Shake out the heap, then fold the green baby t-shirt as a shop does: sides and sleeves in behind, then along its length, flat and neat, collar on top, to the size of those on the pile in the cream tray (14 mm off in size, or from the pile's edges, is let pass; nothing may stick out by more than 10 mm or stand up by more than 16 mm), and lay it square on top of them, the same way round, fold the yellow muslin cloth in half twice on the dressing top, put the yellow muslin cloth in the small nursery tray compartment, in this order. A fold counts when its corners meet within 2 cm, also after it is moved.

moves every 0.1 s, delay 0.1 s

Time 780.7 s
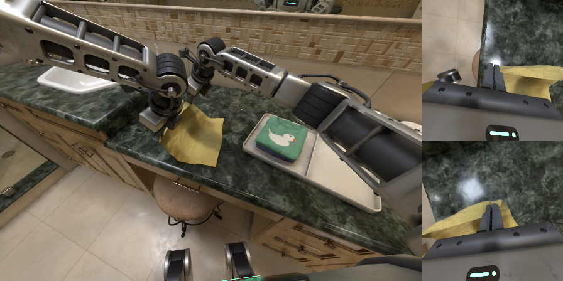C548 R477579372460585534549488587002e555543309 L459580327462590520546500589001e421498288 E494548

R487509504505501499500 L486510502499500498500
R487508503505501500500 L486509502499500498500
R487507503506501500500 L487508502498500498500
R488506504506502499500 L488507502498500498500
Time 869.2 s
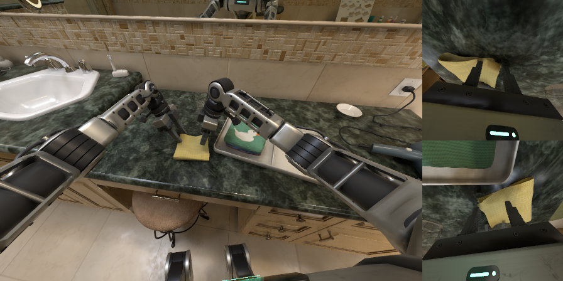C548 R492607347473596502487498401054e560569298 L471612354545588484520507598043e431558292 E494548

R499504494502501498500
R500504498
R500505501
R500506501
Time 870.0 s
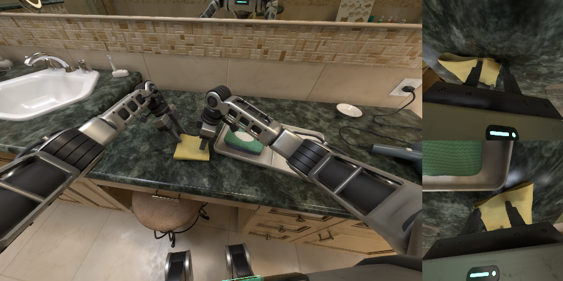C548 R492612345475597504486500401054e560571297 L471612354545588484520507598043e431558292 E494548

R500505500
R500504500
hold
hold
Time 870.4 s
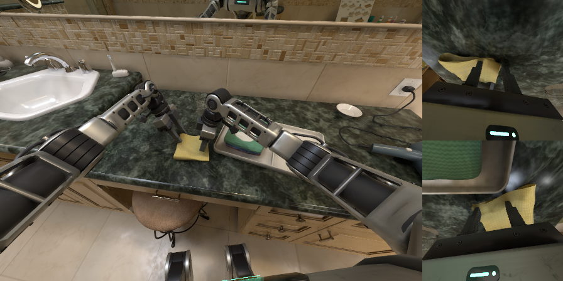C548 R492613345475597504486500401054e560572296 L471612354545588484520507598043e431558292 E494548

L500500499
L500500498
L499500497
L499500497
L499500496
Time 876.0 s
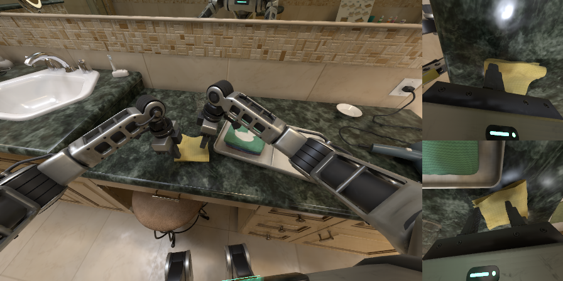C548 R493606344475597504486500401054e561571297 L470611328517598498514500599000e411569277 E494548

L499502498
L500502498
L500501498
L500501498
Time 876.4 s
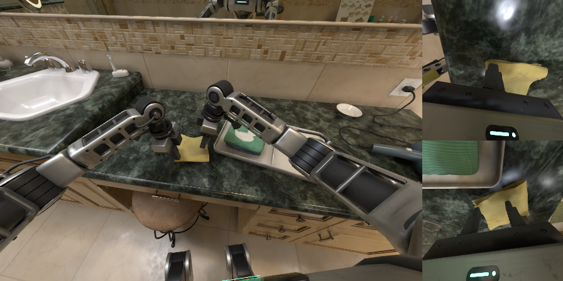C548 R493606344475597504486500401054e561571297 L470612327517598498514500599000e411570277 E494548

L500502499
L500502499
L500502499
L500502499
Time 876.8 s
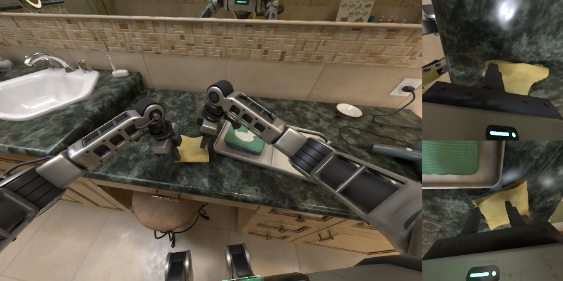C548 R493606344475597504486500401054e561571297 L470613327517598498514500599000e411570276 E494548

L499502499
L499502499
hold
L500501500
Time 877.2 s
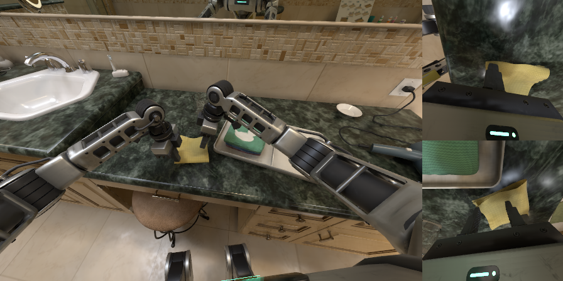C548 R493606344475597504486500401054e561571297 L469613326517598498514500599000e410570276 E494548

L500501500
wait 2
R500500497500500500490 L500496500
R500500493500500500477 L500491500
R501500491 L500487501
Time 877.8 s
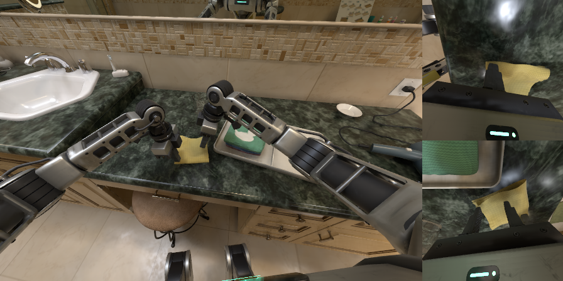C548 R493606343475597504486500401032e562571297 L469612326517598498514500599000e410570276 E494548

R501500490500500500489 L500486502
R501500489 L501487502
R500501489500500500493 L501490503
R500501489 L500494508
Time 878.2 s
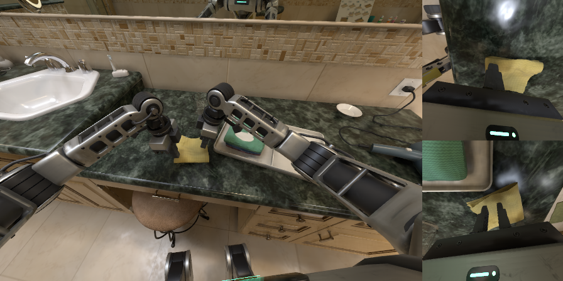C548 R493606338475597504486501401013e564573295 L470607327517598498514499599000e411568278 E494548

R500501489500500500495 L500497516
R500501489 L500498525
R500502488500500500494 L500498531
R500502489 L500498534
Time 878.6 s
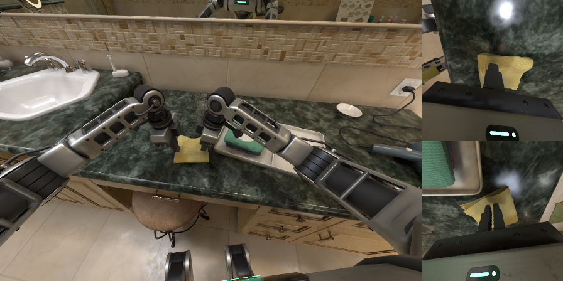C548 R493607334475597504486501401000e565575293 L469606335518598498514500599000e415564283 E494548

R500502490 L499499533
R500503492 L499500527
R500504494 L499500520
R499504496 L499501512
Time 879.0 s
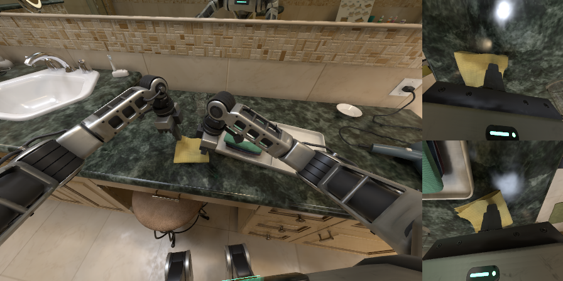C548 R493608330475597504486501401000e567577292 L469605348518598497514500599000e423560289 E494548

R499505497 L499502506
R500506498 L500504502
R501508499 L500506501
R500509499 L500508501
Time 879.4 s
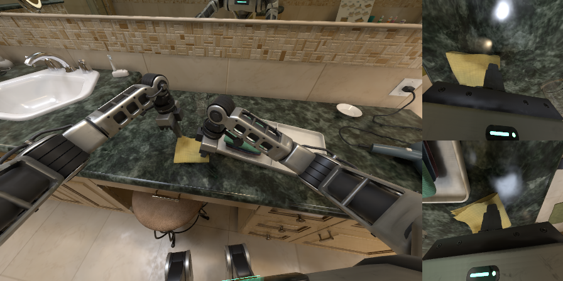C548 R493610329475597504486501401000e567578291 L469606350518598498514500599000e424560289 E494548

R500508499 L499508502
R500505499 L500507501
R500504500 L500506501
R500502500 L500505500
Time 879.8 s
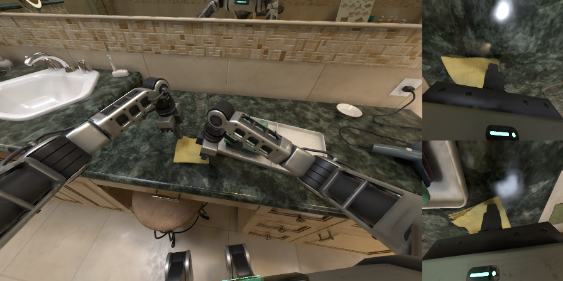C548 R493613328475597504486501401000e567579290 L469610351518598498514500599000e425560289 E494548

L500505500
L500505500
L500505500
L500505500
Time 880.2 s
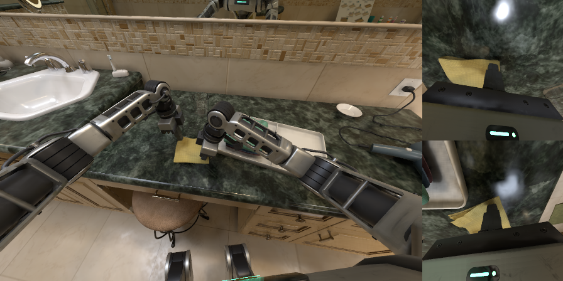C548 R493613328475597504486501401000e567579290 L469612351517598498514500599000e425561289 E494548

L500505500
L500504500
hold
L500501500
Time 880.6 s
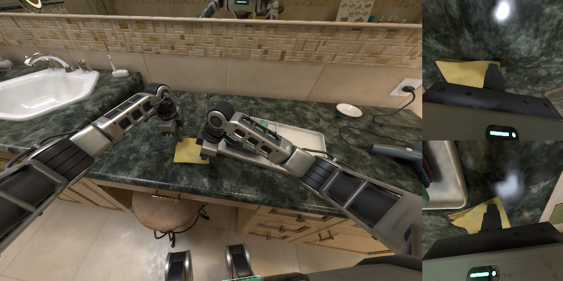C548 R493613328475597504486501401000e567579290 L469613351517598498514500599000e425562288 E494548

hold
hold
R500498500499499500510
R500494501499499500509
R499490502500500500500
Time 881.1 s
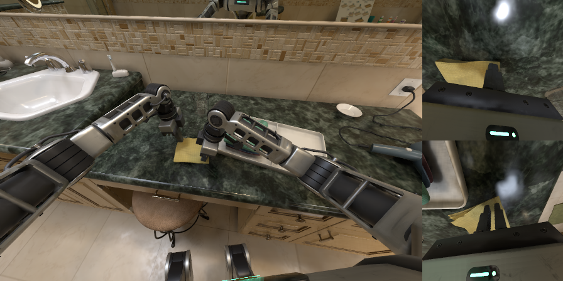C548 R493612328475597503487500401008e567578290 L469614351517598498514500599000e425562288 E494548

R499489502501500500506
R500490501
R500491503500500500509
R499493507500499500500
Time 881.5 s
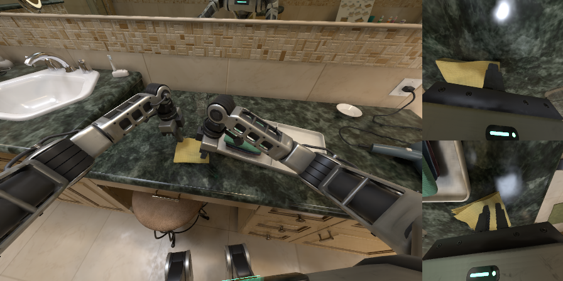C548 R493608329475597504487501401023e567577292 L469614351517598498514500599000e425562288 E494548

R499496512500497500512
R499497518500495500500
R498497524500494500511
R498497526500493500500
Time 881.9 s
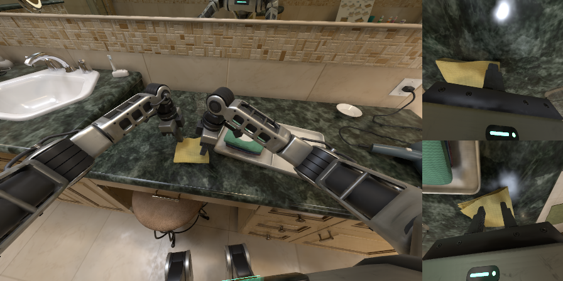C548 R493606336475597502493500400046e564573295 L469614351517598498514500599000e425562288 E494548

R498498524500493500504
R499498519500495500500
R499499513500496500500
R500501507
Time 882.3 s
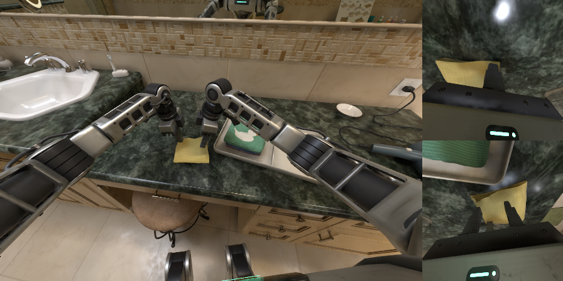C548 R492605345475597499502500400050e560568299 L469614351517598498514500599000e425562288 E494548

R500504503
R500506501
R500508500
R500510499
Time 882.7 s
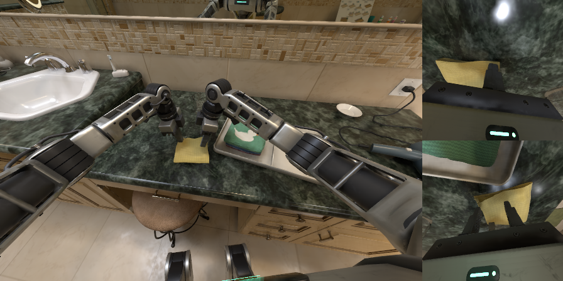C548 R492608345475597500502500400050e559569299 L469614351517598498514500599000e425562288 E494548

R500511499
R500511500
R500509500
R500507500
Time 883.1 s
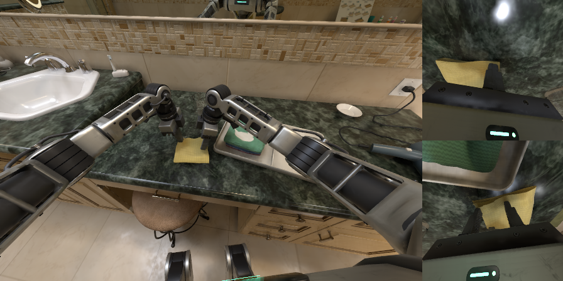C548 R492612345475597500502500400050e559570298 L469614351517598498514500599000e425562288 E494548

R499504500
R499502500
R500501500
R501501500500500500497
R500501500500500500509
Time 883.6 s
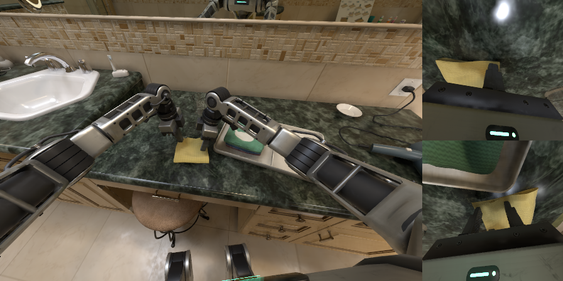C548 R492613345475597500502500400050e559570297 L469614351517598498514500599000e425562288 E494548

R500501500
hold
R500501500500500500497
R500501499
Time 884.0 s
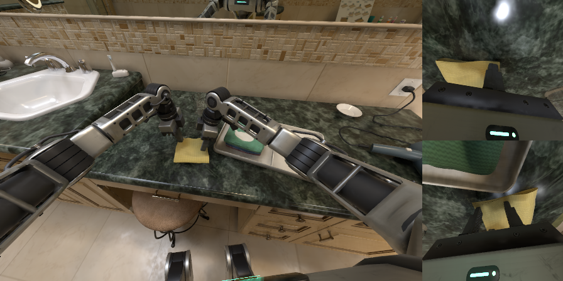C548 R492613345475597500502500400046e559571297 L469614351517598498514500599000e425562288 E494548

R500501499500500500497
R500501499
R500501499
R500501499
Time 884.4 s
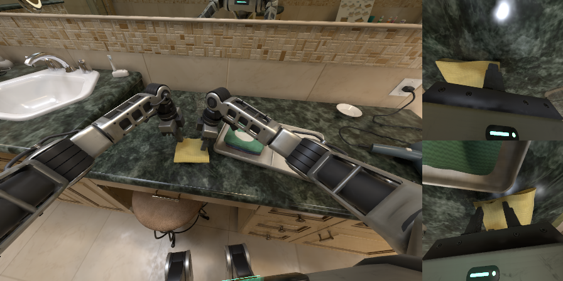C548 R492613345475597500502500400043e559571297 L469614351517598498514500599000e425562288 E494548

R500501499
R500501499
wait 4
R500501501500500500504
R500500501
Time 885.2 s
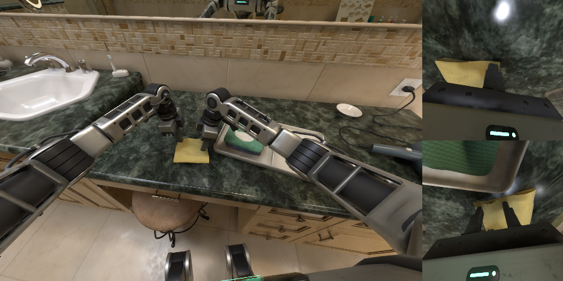C548 R492613345475597500502500400043e559571297 L469614351517598498514500599000e425562288 E494548

R500500501
R500500501
R500499502
R500498501 L499499500
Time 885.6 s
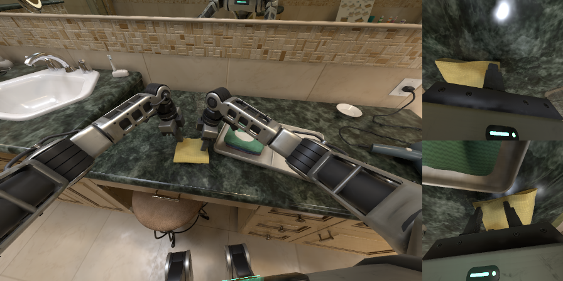C548 R492613345475597500502500400047e559571297 L469614351517598498514500599000e425562288 E494548

R499496500500500500503 L499497500500500500510
R499494500 L500494500500500500507
R500493501 L500492500
R500492500 L500491500500500500505
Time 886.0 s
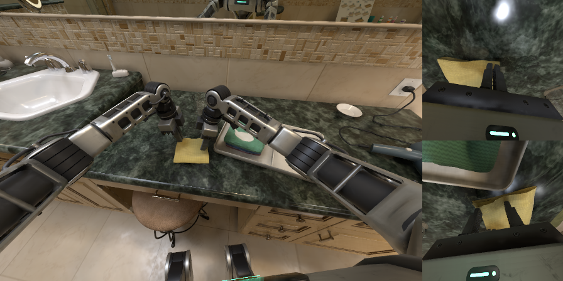C548 R492611345475597500502500400050e559570298 L469611351517598498514500599004e425561289 E494548

R501492500 L500491499500499500516
R501492499 L500490497500498499500
R502491498 L500489494500496498518
R503490496 L500489491500493496500e490507493
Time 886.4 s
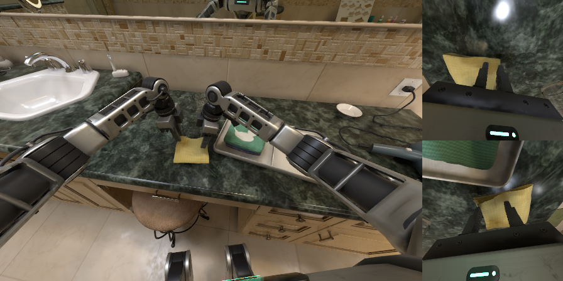C548 R493607345475597500502500400050e560569298 L469607349519598499511499599038e422560288 E494548

R504491496 L499489489499491495512
R503492496 L499490490499492495500
R503493497 L499492492499494496500
R502496498 L500496495500496498500
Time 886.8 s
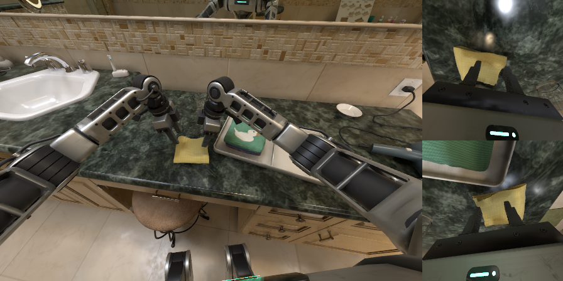C548 R494603343475597500502500400050e562569298 L468603345525597500499500600050e418563285 E494548

hold
hold
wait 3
L501500500
hold
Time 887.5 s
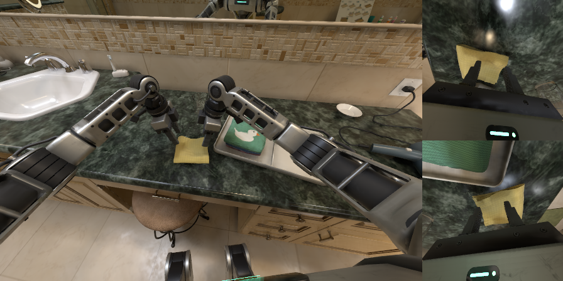C548 R494603343475597500502500400050e562569298 L468602345526597501498500600050e417564284 E494548

hold
hold
R499501498500500500510
R498502497500499500524
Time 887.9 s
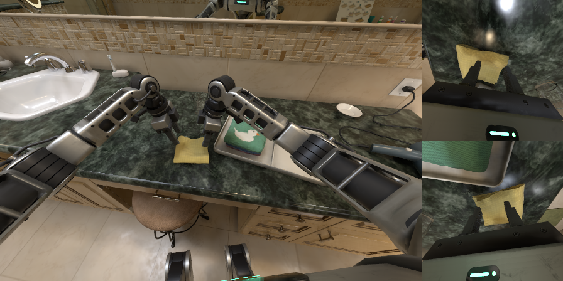C548 R494603343475597500502500400060e562569298 L469602345526597501498500600050e417564284 E494548

R498503496
R498503496500498500513
R498504496
R498504496500499500505
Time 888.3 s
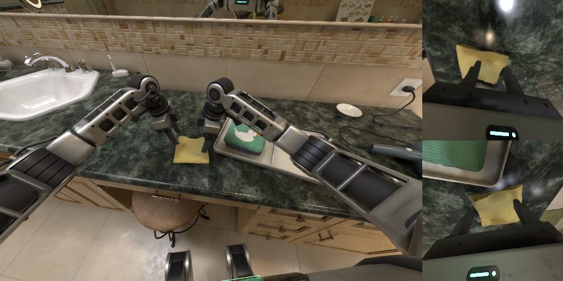C548 R493605341475597499504500400087e562570298 L469602345526597501498500600050e417564284 E494548

R499504497500499500500
R499504498
R500505499
R500506499
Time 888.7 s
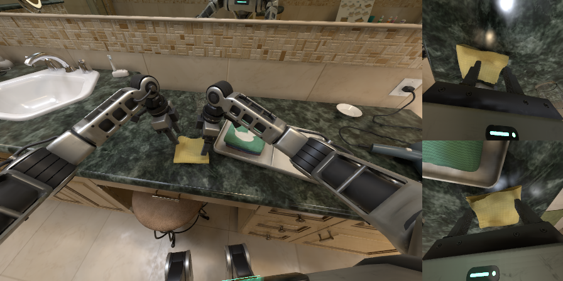C548 R493607340475597499505500400092e562571297 L469602345526597501498500600050e417564284 E494548

R500508500
R500509500
R500509500
R500508500
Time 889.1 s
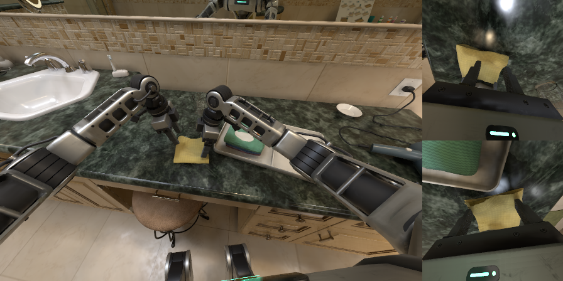C548 R493610340475597499505500400092e562572296 L469602345526597501498500600050e417564284 E494548

R500508500
R500507500
R500505500
R500503500
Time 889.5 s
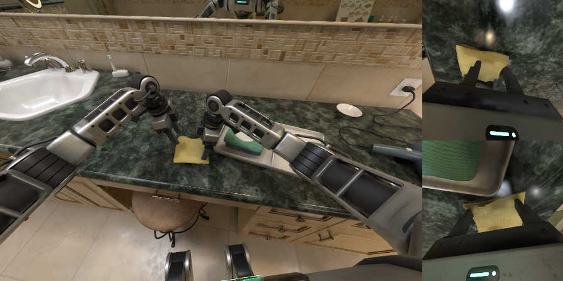C548 R493613340475597499505500400092e562573296 L469602345526597501498500600050e417564284 E494548

hold
R500501500500500500497
hold
hold
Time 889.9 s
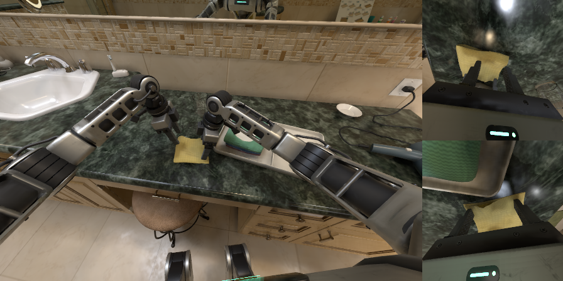C548 R493613340475597499505500400089e562573296 L469602345526597501498500600050e417564284 E494548

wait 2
R500501499
R500501498500500500495
hold
R501501498500500500496
R501501498
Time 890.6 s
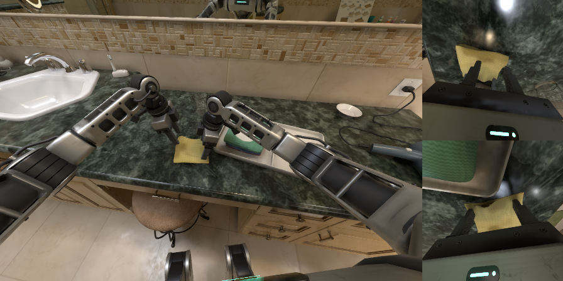C548 R493613339475597499505500400080e562573295 L469602345526597501498500600050e417564284 E494548

R500501497500500500496
hold
R500501498500500500497
R501501498
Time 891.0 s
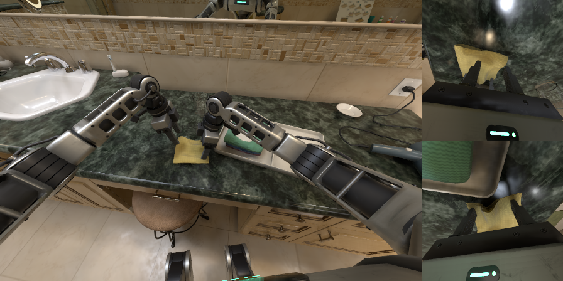C548 R493613338474597499505500400073e563573295 L469602345526597501498500600050e417564284 E494548

R501501498
hold
hold
R500501500500500500497
